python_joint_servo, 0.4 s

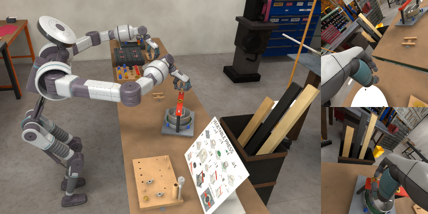R joints 118 37 -84 85 50 -94 86, 906 -234 184, 3 -3 -100, 75 -66 4, 9, tips 24 36 134, 27 75 136, 9 55 79. L joints 117 54 -81 68 106 -67 -34, 883 415 193, 0 1 -100, -71 71 0, 16, tips 21 -40 153, 30 -76 155, 6 -76 155. Torso joints 433. Base. Camera 208 -1744 1107, 28 79 -54, 95 -32 3
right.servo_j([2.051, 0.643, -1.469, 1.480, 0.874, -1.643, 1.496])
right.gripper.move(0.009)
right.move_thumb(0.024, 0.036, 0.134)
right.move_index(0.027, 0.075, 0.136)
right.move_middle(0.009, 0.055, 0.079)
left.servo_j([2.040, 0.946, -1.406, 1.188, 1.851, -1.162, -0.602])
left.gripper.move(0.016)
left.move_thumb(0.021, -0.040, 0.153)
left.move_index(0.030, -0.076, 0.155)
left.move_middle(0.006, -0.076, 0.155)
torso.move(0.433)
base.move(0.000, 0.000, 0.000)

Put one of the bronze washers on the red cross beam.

right.servo_j([2.035, 0.653, -1.460, 1.486, 0.876, -1.625, 1.506])
right.gripper.move(0.000)
right.move_thumb(0.025, 0.045, 0.130)
right.move_index(0.028, 0.067, 0.132)
left.servo_j([2.040, 0.945, -1.406, 1.187, 1.852, -1.162, -0.602])
left.move_middle(0.006, -0.077, 0.154)
